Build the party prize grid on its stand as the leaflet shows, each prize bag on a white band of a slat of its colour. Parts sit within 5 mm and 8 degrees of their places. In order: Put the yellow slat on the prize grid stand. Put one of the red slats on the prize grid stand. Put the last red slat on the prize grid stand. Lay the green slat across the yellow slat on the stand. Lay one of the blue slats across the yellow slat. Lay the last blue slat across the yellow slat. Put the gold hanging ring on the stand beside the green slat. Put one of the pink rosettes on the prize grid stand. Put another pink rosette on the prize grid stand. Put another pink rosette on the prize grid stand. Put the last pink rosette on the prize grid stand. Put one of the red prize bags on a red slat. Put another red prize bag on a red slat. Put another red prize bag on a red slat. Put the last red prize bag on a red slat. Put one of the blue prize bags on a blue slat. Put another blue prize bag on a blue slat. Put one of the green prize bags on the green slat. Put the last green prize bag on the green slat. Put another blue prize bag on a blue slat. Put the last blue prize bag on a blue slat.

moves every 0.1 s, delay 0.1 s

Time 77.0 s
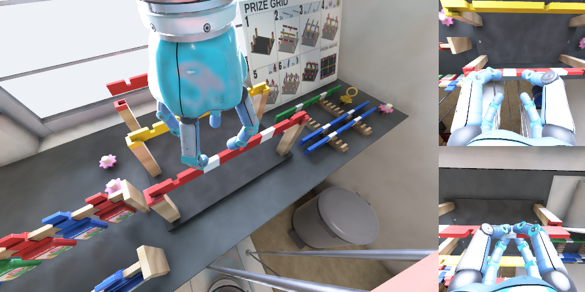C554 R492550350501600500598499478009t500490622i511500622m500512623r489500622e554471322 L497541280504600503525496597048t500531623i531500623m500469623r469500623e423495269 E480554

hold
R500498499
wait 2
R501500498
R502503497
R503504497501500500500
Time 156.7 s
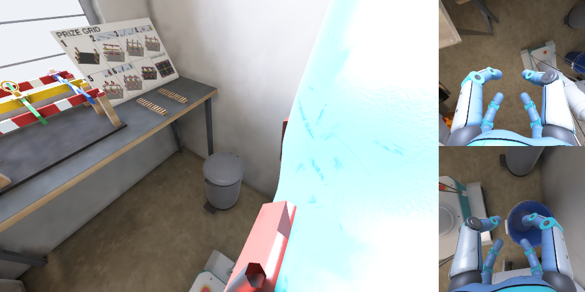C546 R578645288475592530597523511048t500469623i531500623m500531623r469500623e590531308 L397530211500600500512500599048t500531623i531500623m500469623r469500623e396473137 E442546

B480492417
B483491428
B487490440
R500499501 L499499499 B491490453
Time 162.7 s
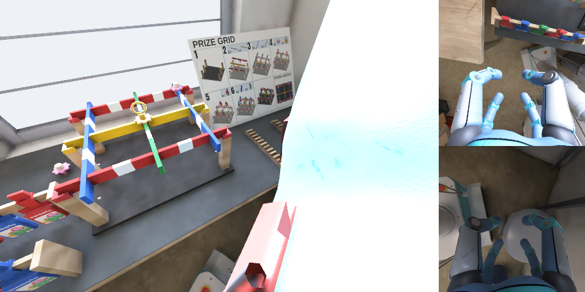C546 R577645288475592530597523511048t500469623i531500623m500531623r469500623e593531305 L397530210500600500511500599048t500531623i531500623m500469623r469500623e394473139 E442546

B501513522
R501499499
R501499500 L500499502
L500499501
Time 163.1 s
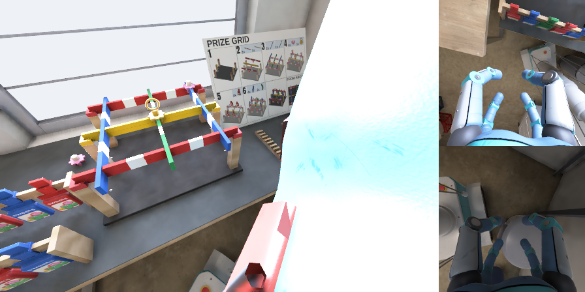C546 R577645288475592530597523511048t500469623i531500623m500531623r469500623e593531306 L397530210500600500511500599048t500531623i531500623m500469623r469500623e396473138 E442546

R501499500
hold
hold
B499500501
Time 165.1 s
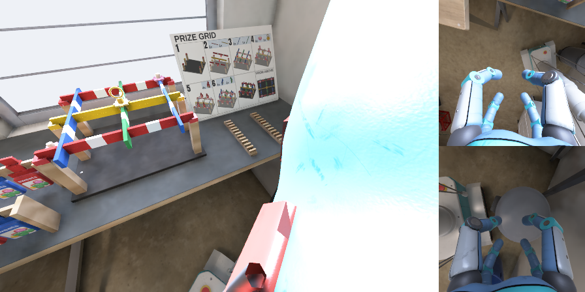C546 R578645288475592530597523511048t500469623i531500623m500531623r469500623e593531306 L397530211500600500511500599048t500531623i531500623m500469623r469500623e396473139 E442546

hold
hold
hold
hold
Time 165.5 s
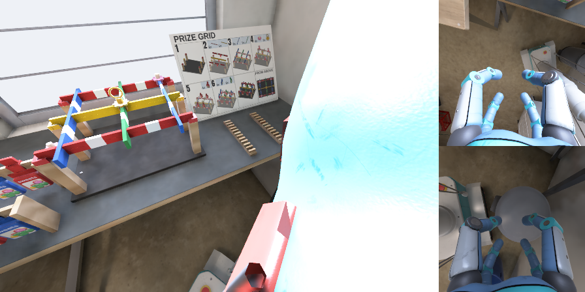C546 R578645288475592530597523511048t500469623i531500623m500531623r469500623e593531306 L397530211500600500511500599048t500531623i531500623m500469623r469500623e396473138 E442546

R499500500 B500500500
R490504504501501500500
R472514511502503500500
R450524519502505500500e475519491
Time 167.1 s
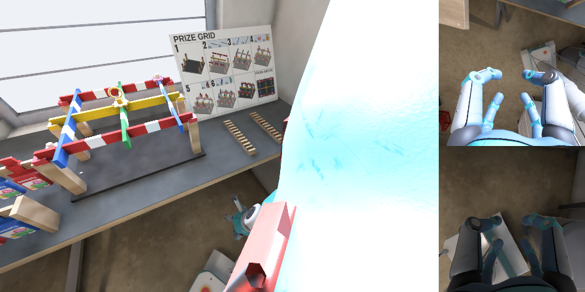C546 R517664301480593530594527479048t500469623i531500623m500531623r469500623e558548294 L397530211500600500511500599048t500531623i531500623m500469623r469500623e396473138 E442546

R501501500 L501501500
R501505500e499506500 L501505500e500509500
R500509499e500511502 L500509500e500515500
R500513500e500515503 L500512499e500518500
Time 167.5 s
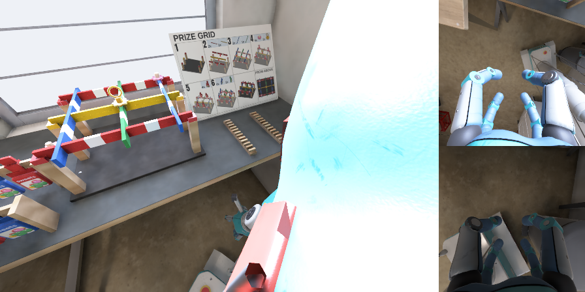C546 R517664301480593530594527479048t500469623i531500623m500531623r469500623e557547294 L397530211500600500511500599048t500531623i531500623m500469623r469500623e396473138 E442546

R500516500e499517502 L500515500e500520500
R501519500e498520501 L501520500e500524500
R501522500e494521498 L501523500e500526500
R500523499e492521496 L500523500e500525500
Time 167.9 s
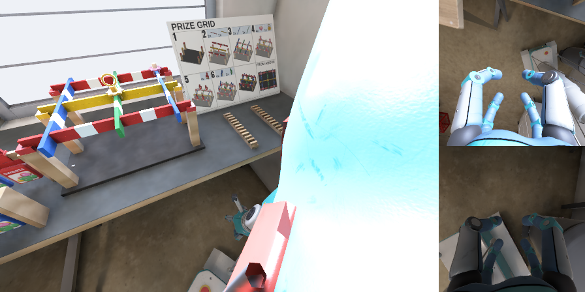C546 R518664301480593530594527479048t500469623i531500623m500531623r469500623e557547295 L397531211500600500511500599048t500531623i531500623m500469623r469500623e396474138 E442546

R500521499e495521498 L500520500e500522500
R500520500e497521500 L501520500e500522500
R501520500e499521501 L501520500e499522500
R500519500e500521501 L501520499e499523500
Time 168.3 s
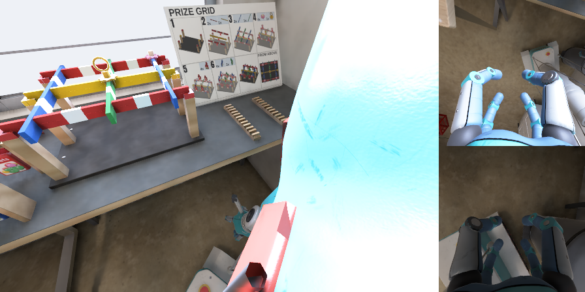C546 R517665300480593530594527479048t500469623i531500623m500531623r469500623e554547294 L397532211500600500511500599048t500531623i531500623m500469623r469500623e396475138 E442546

R501520500e499521501 L500520499e499523500
R501519500e500521502 L500519500e499522500
R500519499e500521501 L500519500e499522500
R500519500e500521501 L501518500e499522500
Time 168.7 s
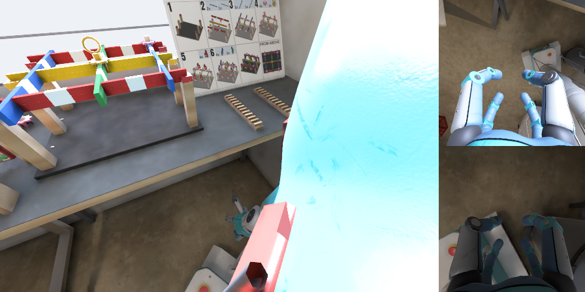C546 R518665300480593530594527479048t500469623i531500623m500531623r469500623e554547294 L397531211500600500511500599048t500531623i531500623m500469623r469500623e396476138 E442546

R500520500e499521500 L501520499e499523500
R501519500e500521502 L500520500e499523500
R500520499e498521501 L500521500e499523501
R500519500e499521501 L500519500e499523501
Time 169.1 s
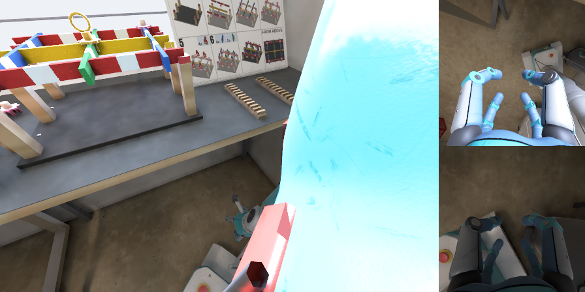C546 R518665300480593530594527479048t500469623i531500623m500531623r469500623e554546295 L397531211500600500511500599048t500531623i531500623m500469623r469500623e395476138 E442546

R500518500e500520501 L500518500e499522500
R501518500e500520502 L501518500e498521500
R500520500e498521501 L501519500e498521500
R501521500500500499500e498521500 L500520500e498523500
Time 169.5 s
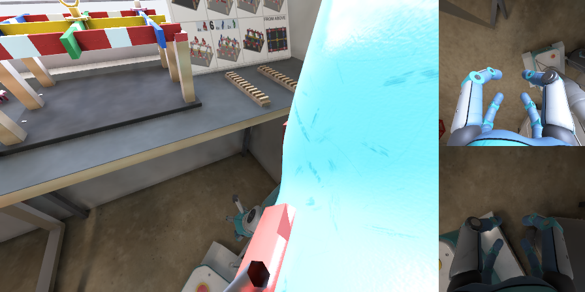C546 R518665300480593530594527479048t500469623i531500623m500531623r469500623e554546295 L397531211500600500511500599048t500531623i531500623m500469623r469500623e395477138 E442546

R501519499e500521502 L500519499500500499500e498523500
R500518499e501521503 L500519499e498522500
R500519500e501521502 L500519500e498522501
R500520500e499521501 L501521500e498524501
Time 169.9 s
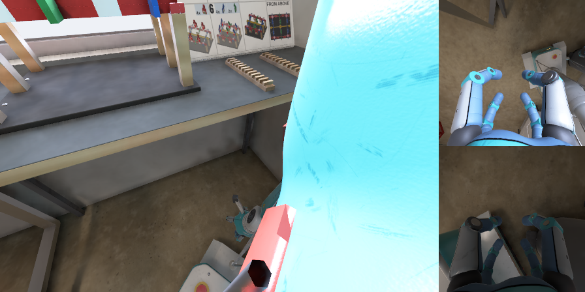C546 R518664300481593530594526479048t500469623i531500623m500531623r469500623e554546296 L397530211501600500511500599048t500531623i531500623m500469623r469500623e394477138 E442546

R500519500e499521502 L501520500e498523501
R500519500e499521502 L501519499e498522501
R500520501e498521502 L500519500e498523501
R500520501e498521502 L500520500e498523501
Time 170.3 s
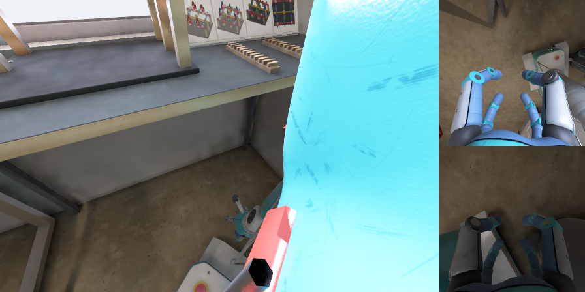C546 R519664300481593530594526479048t500469623i531500623m500531623r469500623e554545297 L398530210500600500511500599048t500531623i531500623m500469623r469500623e393477138 E442546

R500519500e499521503 L500519500e497523501
R500518500e501520504 L501517500e497522501
R499516500e503520506 L501515500e497522501
R499512501e505517507 L500512500e497519501
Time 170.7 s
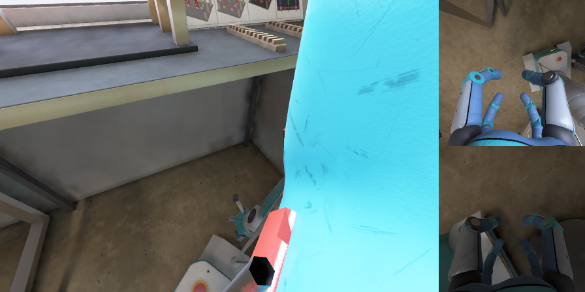C546 R519663300481593530594526479048t500469623i531500623m500531623r469500623e554545298 L398529210500600500511500599048t500531623i531500623m500469623r469500623e392478138 E442546

R499508501500500501500e503512504 L500508499e498513500
R500504501e499506501 L500503499500500501500e499508500
R499501499e498502500
hold
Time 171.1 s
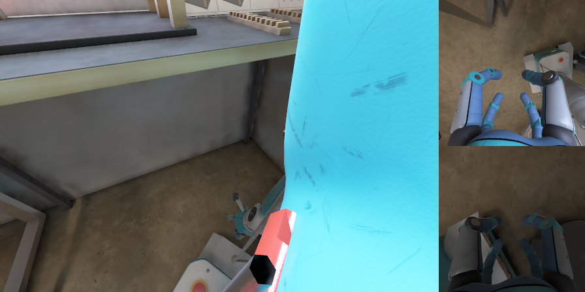C546 R518661300480593530594527479048t500469623i531500623m500531623r469500623e556545300 L398527210500600500511500599048t500531623i531500623m500469623r469500623e392479138 E442546

L501500500
R500499500
hold
hold
R497498504501501500500
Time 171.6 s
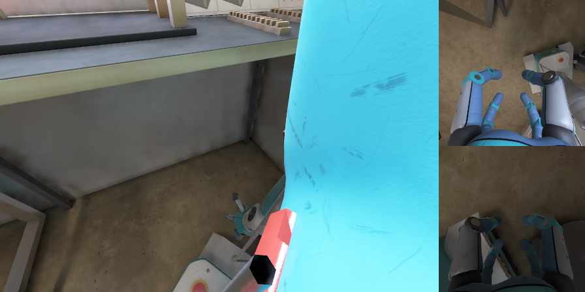C546 R518661300480593530594527479048t500469623i531500623m500531623r469500623e556545300 L398527210500600500511500599048t500531623i531500623m500469623r469500623e392479138 E442546

R490496511503503501500
R482493520505506502500e493501499
R476490529508508503500e491501498
R472487538510510504500e488501500
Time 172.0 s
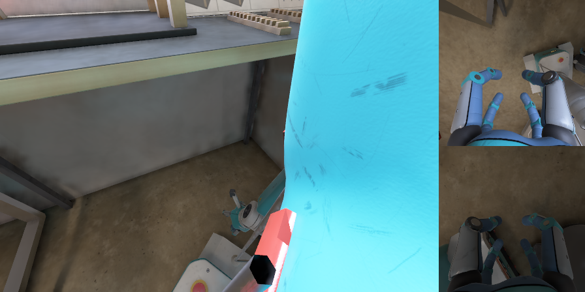C546 R514660305480592535593529476048t500469623i531500623m500531623r469500623e554545300 L398527210500600500511500599048t500531623i531500623m500469623r469500623e392479138 E442546

R469483546511513504500e485501502
R469478551511516504500e484501502
R471474554512518504500e482501502
R476471556513520503500e481501503
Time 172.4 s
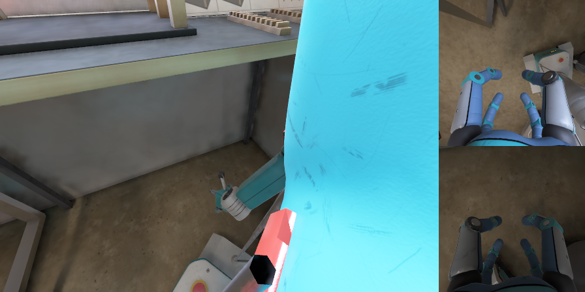C546 R501653325484584552585539464048t500469623i531500623m500531623r469500623e548546301 L398527210500600500511500599048t500531623i531500623m500469623r469500623e392479138 E442546

R483469556512521502500e481500503
R489468554511522502500e481499503
R496469549510523501500e481499502
R503471542508523500500e482499502
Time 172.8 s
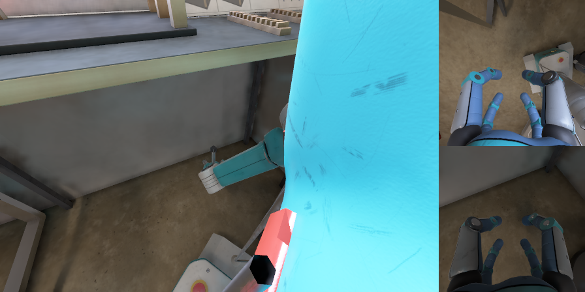C546 R494640349500573568569549447048t500469623i531500623m500531623r469500623e540546303 L398527210500600500511500599048t500531623i531500623m500469623r469500623e392479138 E442546

R508473536506523500500e483498502
R511476529504521500500e484498502
R513480523503519499500e486498502
R514484516502517498500e488499502
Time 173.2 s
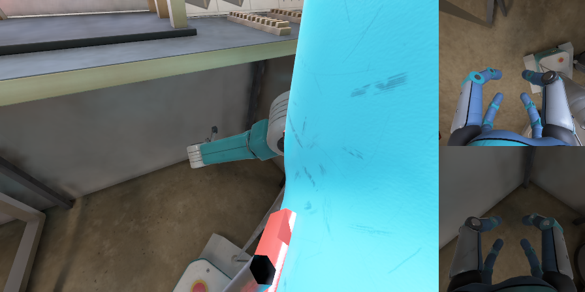C546 R497629366524567571549555432048t500469623i531500623m500531623r469500623e533545304 L398527210500600500511500599048t500531623i531500623m500469623r469500623e392479138 E442546

R513487511501515499500e490499502
R511490507500512499500e492498501
R507493504500508499500e494499501
R504496502e496500500
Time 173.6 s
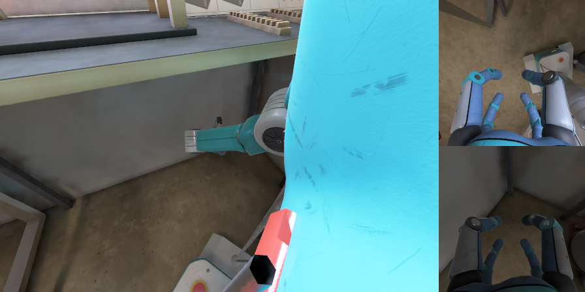C546 R503623371541565564533555423048t500469623i531500623m500531623r469500623e529545304 L398527210500600500511500599048t500531623i531500623m500469623r469500623e392479138 E442546

R502498501501501500500
hold
R500499500500500500500
hold
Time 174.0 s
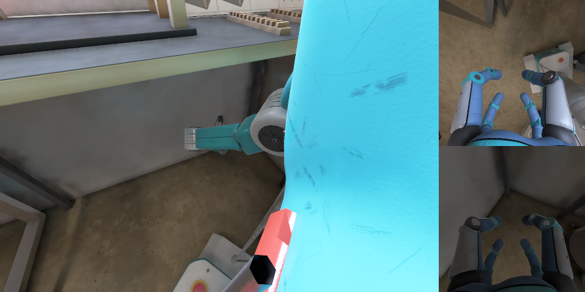C546 R504623371543564563531555422048t500469623i531500623m500531623r469500623e528544304 L398527210500600500511500599048t500531623i531500623m500469623r469500623e392479138 E442546

hold
R501502500e501503502 L501502500
R501507499e503508503 L501507500e499510501
R501512499e503514503 L500513500e498517501
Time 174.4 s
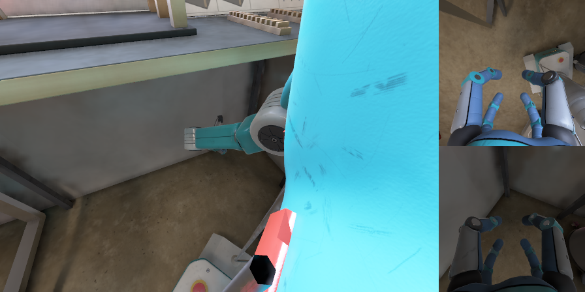C546 R504623371543565563531555422048t500469623i531500623m500531623r469500623e528544305 L398527210500600500511500599048t500531623i531500623m500469623r469500623e392479138 E442546

R501517499e503519503 L500517500e498521501
R501522499e501521504 L500521499500500499500e497524501
R501526499499500499500e498521505 L500525499e498527500
R501524500e499522504 L501525500e497526501
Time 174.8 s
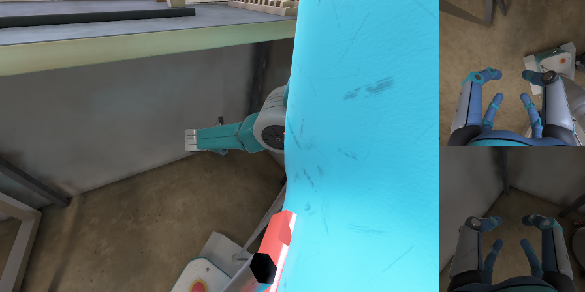C546 R505624371543565563531555422048t500469623i531500623m500531623r469500623e530544306 L398528210501600500511500599048t500531623i531500623m500469623r469500623e391481138 E442546

R500520500e503523502 L501521500e496524501
R500519500e504523501 L500518500e496523501
R501520499e504523501 L500519499e496523501
R500520500e503523502 L500520500e496523501
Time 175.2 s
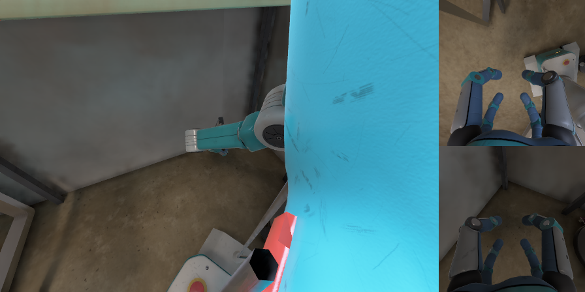C546 R505624371544565562531554422048t500469623i531500623m500531623r469500623e530545307 L398529210501600500511500599048t500531623i531500623m500469623r469500623e390482138 E442546

R501520500e503523502 L501520500e496524502
R500520500e503523502 L501521500499500500500e496524502
R500520499e503523502 L500520500e496523501
R500520500e502522502 L500520500500500500500e496523500
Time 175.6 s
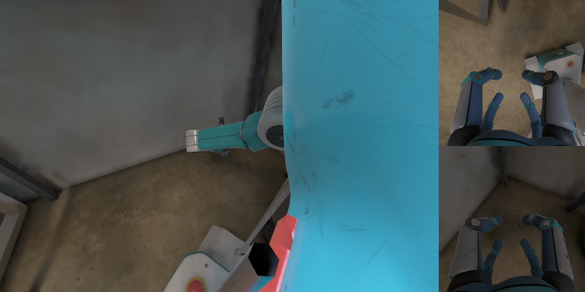C546 R506624370544565562531554422048t500469623i531500623m500531623r469500623e532545308 L398529210501600499511501599048t500531623i531500623m500469623r469500623e388482139 E442546

R501520500e502522503 L501520499e497523500
R500519500e503522503 L501519499e496523500
R500518500e503522503 L501518500e496522501
R499518500e502521503 L500519500e496522501
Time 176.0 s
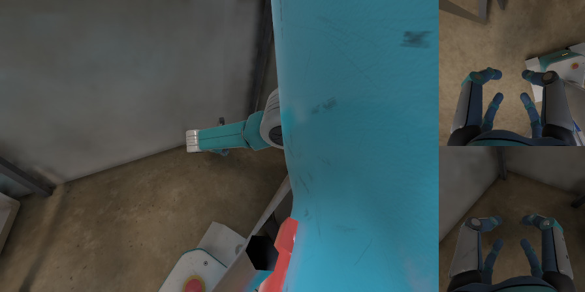C546 R506624370544565562531554422048t500469623i531500623m500531623r469500623e533545309 L398529210501600499511501599048t500531623i531500623m500469623r469500623e387483139 E442546

R499518500e502521503 L500518500e496522501
R499518500e503521503 L501518500e496522501
R499517501e503521504 L501517500e496522501
R499516501e504521504 L500515500e496522501
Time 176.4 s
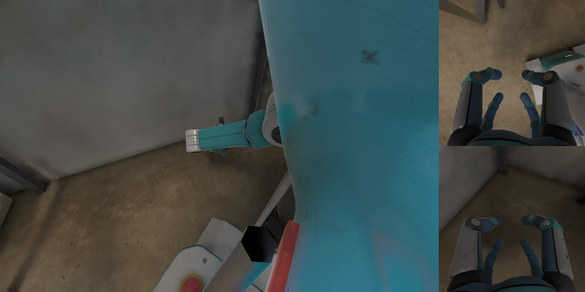C546 R506624370544565562531554422048t500469623i531500623m500531623r469500623e534546310 L399529210501600499511501599048t500531623i531500623m500469623r469500623e385483139 E442546

R499513501e507521504 L500512500501500501500e495520501
R498507501501500501500e506515504 L500507500e496514501
R498502501e503505504 Le498507501
R499499501
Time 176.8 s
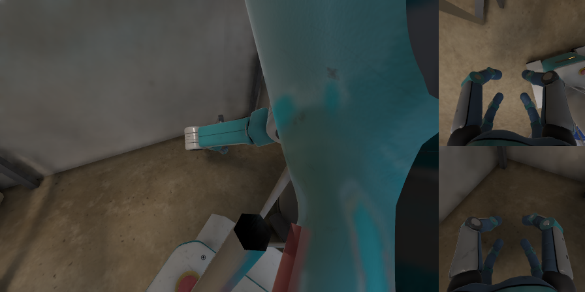C546 R505621371544565562531555422048t500469623i531500623m500531623r469500623e536546312 L398526210500600500511500599048t500531623i531500623m500469623r469500623e383483140 E442546

hold
hold
hold
E532500
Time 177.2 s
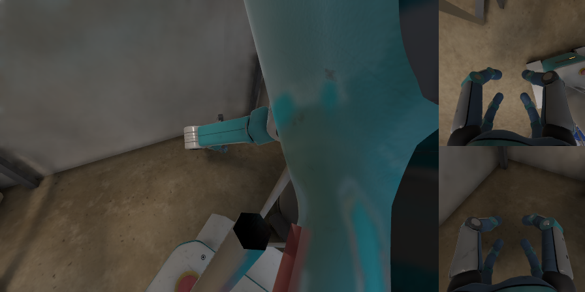C546 R505621371544565563530555422048t500469623i531500623m500531623r469500623e536546313 L398526210500600500511500599048t500531623i531500623m500469623r469500623e383483140 E442546

hold
hold
hold
hold
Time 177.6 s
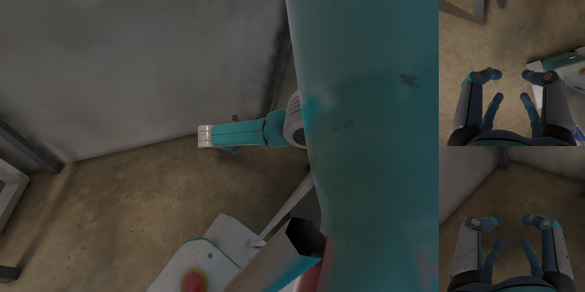C546 R519621370550565558522555420048t500469623i531500623m500531623r469500623e545546309 L397526220500600500521500598048t500531623i531500623m500469623r469500623e375483152 E448546

hold
hold
R499498501501499500500
R498496506504496501500
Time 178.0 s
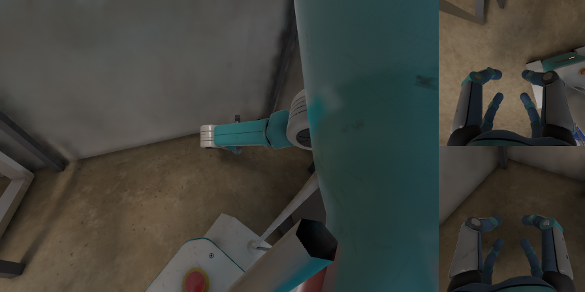C546 R520621370550565557522555419048t500469623i531500623m500531623r469500623e545546308 L397526221500600500522500598048t500531623i531500623m500469623r469500623e374483153 E448546

R495494513508491501500
R490492518511486501500
R485490521514480502500e511494513
R481489521516474503500e516492516
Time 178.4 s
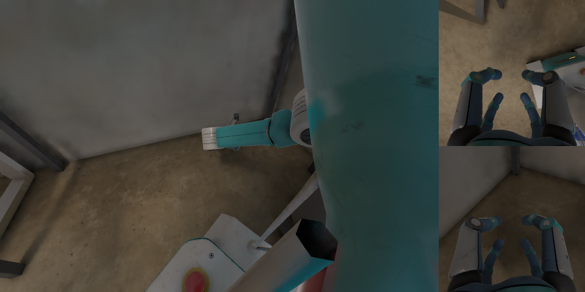C546 R518619375542558570531563429048t500469623i531500623m500531623r469500623e547545310 L397526221500600500522500598048t500531623i531500623m500469623r469500623e374483153 E448546

R478490518515469504500e518491517
R476495509512464503500e520489518
R479502499507459502500e522486520
R489513487501457498500e523483521
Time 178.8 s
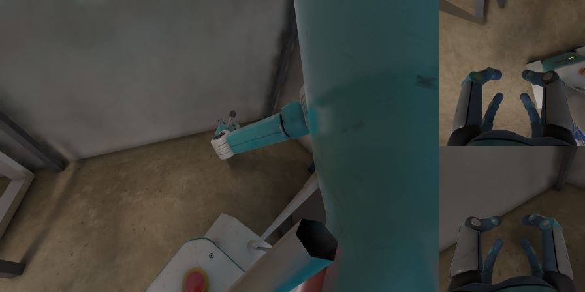C546 R507615383501542591552577464048t500469623i531500623m500531623r469500623e555541317 L397526221500600500522500598048t500531623i531500623m500469623r469500623e374484153 E448546

R505523476494457493500e524480523
R525531469488459488500e524478523
R548534467485463482500e524476522
R569534469483468477500e522475521
